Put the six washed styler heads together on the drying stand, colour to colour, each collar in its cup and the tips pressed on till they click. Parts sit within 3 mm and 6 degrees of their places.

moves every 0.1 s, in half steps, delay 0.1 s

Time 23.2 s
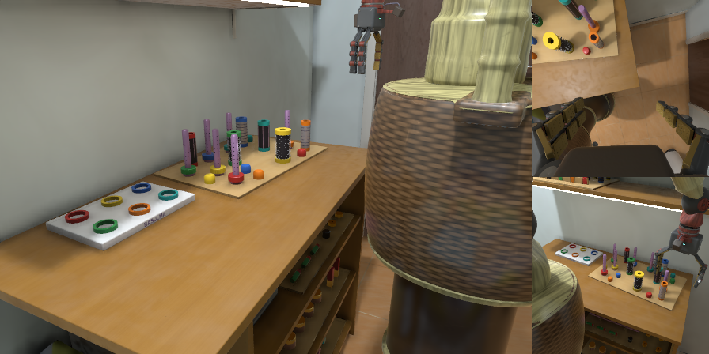C521 R576530555500600500560500580132e586386482

R501496497
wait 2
Re498506501
hold
Re500510496
Re500512494
R500496496e499514492
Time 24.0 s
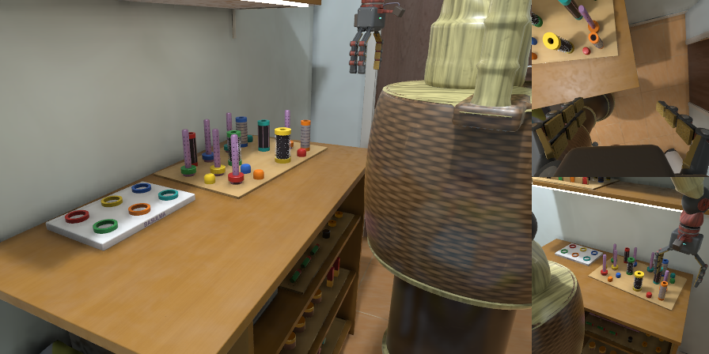C521 R576530555500600500560500580132e586387481

Re499514492
Re501516491
Re501518491
Re500520489
Re502522488
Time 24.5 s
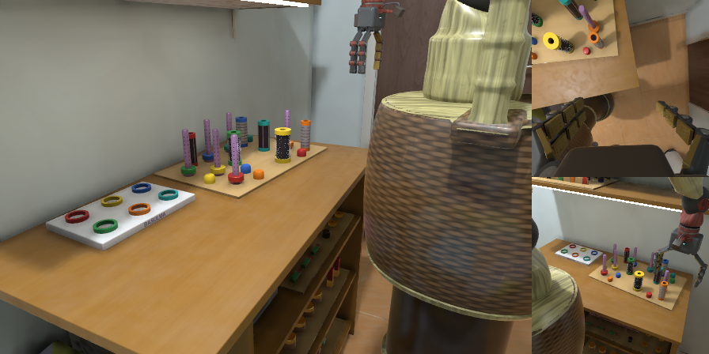C521 R576530555500600500560500580132e586390478

Re501524487
Re501524487
Re501524487
Re501524487
Re501524487
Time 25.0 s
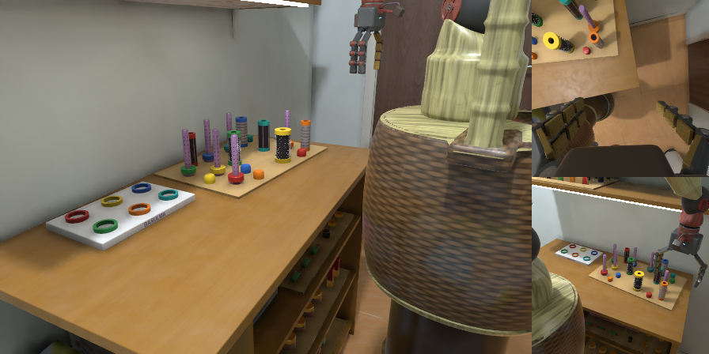C521 R576530554500600500560500580132e587396473

Re501526487
Re501526487
Re500526489
Re500524489
Re500524489
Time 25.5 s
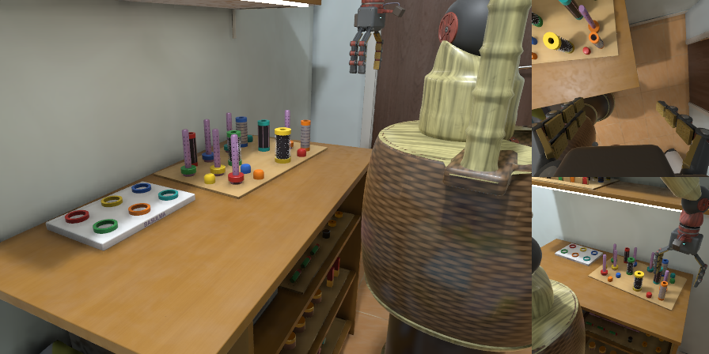C521 R576530555500600500560500580132e587402469

R501496497e500526489
Re500526489
Re501526491
Re501524491
R499496498e501524491
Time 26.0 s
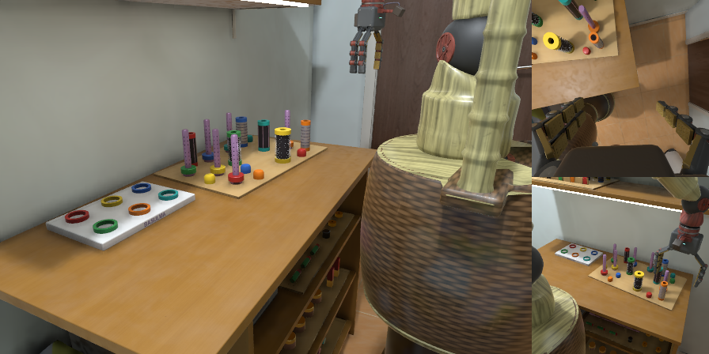C521 R576530555500600500560500580132e588408465

Re501524491
Re501524493
Re501524493
Re501524493
Re501524493
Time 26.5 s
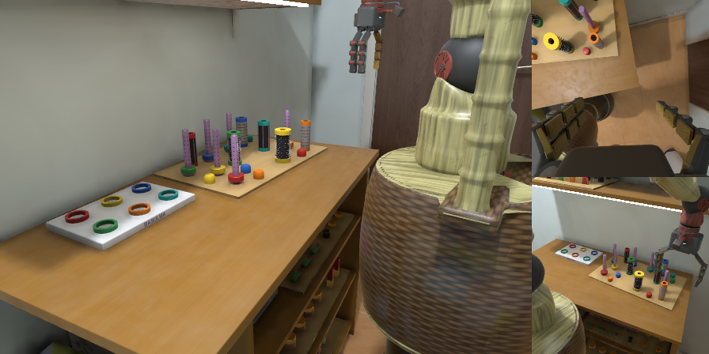C521 R576530555500600500560500580132e588414462

Re500524494
Re500524494
Re500524494
Re500524496
Re500522496
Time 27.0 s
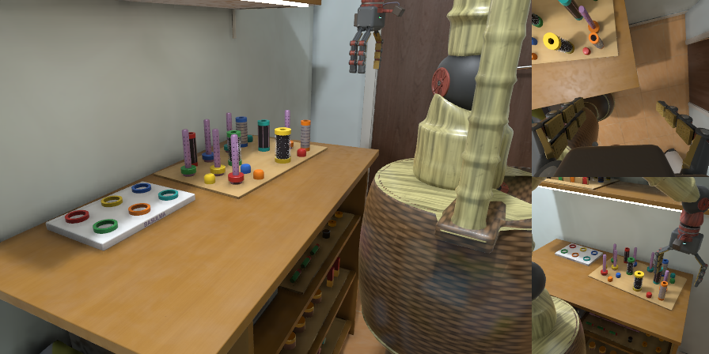C521 R576530555500600500560500580132e589420459

Re500522496
Re500522496
R501498497e500522496
Re501522497
Re501522497
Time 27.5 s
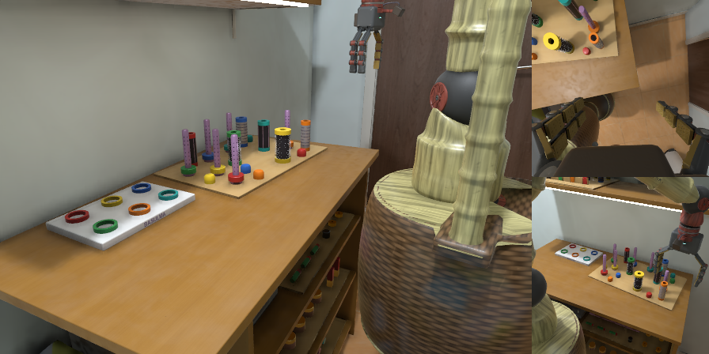C521 R576530555500600500560500580132e589425457

Re501522497
Re501522497
Re501522497
Re501522497
Re501522497
